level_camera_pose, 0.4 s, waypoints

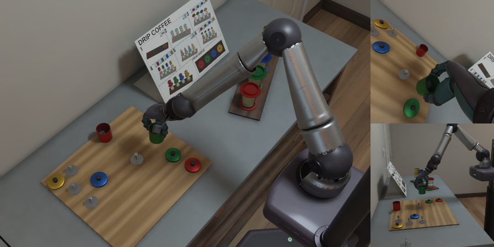R -97 1181 861, 0 100 0, -79 0 61, 47, tips 15 14 124, 24 76 125, 6 75 125, -10 42 56, -22 41 51. Base. Camera 2180, 0 80 60, 100 0 0
R476795465500600500421500561047t500500500i500500500m500500500r500500500l500500500 B500500500

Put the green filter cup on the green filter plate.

R508791491500600500446500584032t501515498i499493499m500492498r500500501l501500501
